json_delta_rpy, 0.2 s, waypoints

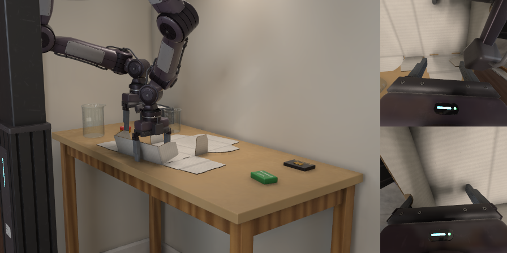R 316 7 14, 2 1 -100, 100 6 2, 110. L 342 148 83, -5 0 -100, -100 -4 5, 82. Base. Camera -512 -1349 450, 57 79 -21, 81 -59 0

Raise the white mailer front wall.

{"right": {"position": {"x": 0.7, "y": -2.0, "z": -8.3}, "rotation": {"roll": -0.5, "pitch": 2.9, "yaw": -0.9}}, "left": {"position": {"x": -6.1, "y": -2.4, "z": -8.4}, "rotation": {"roll": 0.0, "pitch": 0.0, "yaw": 0.5}, "grip": 0.75}, "base": {"forward": -0.2, "left": 0.0, "turn_left": 0.0}}
